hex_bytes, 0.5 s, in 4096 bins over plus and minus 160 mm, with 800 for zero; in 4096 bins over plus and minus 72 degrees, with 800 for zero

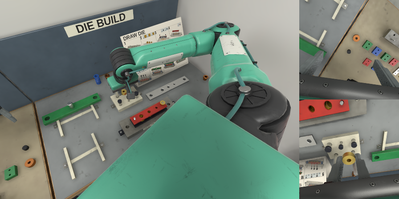R -116 504 428, -15 96 24, -84 0 -54, 27. L -493 432 195, 0 100 0, -57 0 -82, 110. Base. Head -47 53. Camera 685, 0 80 60, 100 0 0

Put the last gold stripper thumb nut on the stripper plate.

C8782B9C57A67F56B5FF4800800800800800800000800800800800800
